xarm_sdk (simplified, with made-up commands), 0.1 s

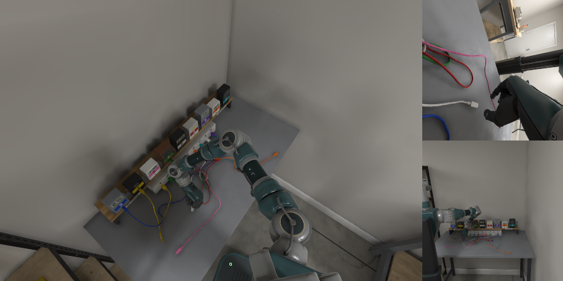R 420 -228 65, 0 50 -86, -100 -1 0, 15, tips 15 26 125, 15 68 125, 6 43 74, -10 40 66, -22 39 59. Base. Camera 218 24 1119, 21 -51 -83, -92 -39 0
arm.set_servo_cartesian([419.6, -227.8, 64.5, -179.9, 30.3, -89.2])
arm.set_gripper_position(135)
arm.move_thumb(15.1, 25.6, 124.8)
arm.move_index(15.1, 68.4, 125.0)
arm.move_middle(5.9, 43.2, 74.2)
arm.move_ring(-9.6, 40.3, 65.5)
arm.move_little(-21.6, 39.4, 59.2)
base.move(0.0, 0.0, 0.0)

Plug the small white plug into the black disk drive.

arm.set_servo_cartesian([419.2, -227.8, 58.2, -180.1, 29.6, -73.9])
arm.set_gripper_position(137)
arm.move_thumb(14.4, 25.0, 124.2)
arm.move_index(14.8, 68.7, 125.0)
arm.move_middle(5.7, 43.2, 74.3)
arm.move_ring(-9.6, 40.3, 66.4)
arm.move_little(-21.5, 39.3, 60.0)
base.move(0.1, -0.1, 0.0)
